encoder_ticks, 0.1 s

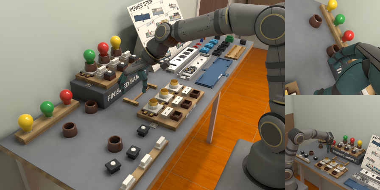R joints 32 14 25 102 28 41 -58, 523 0 95, -1 1 -100, 85 52 0, 54, tips 13 6 105, 20 72 105, 5 73 105. Torso joints 410. Base. Camera 92 645 578, 44 -71 -54, -85 -52 0
2416,2204,2332,3204,2370,2512,1389,54,13,6,105,20,72,105,5,73,105,410,0,0,2048

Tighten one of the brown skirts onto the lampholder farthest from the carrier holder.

2246,2283,2254,3082,2185,2444,1721,54,13,7,105,20,72,105,5,72,105,410,0,0,2048
